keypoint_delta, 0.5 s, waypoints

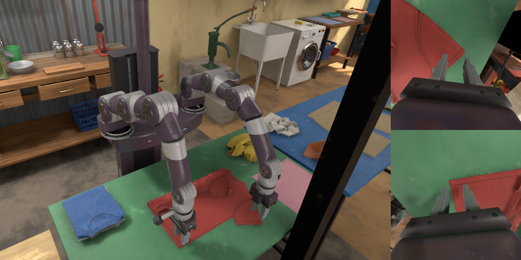R 1 866 629, 0 100 1, -61 -1 80, 34. L 299 850 743, 0 100 0, 60 0 -80, 38. Base. Camera 1709, 3 55 84, 100 -6 0

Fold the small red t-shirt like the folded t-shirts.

R500530501501501499501501499 L504543495502500498502501498
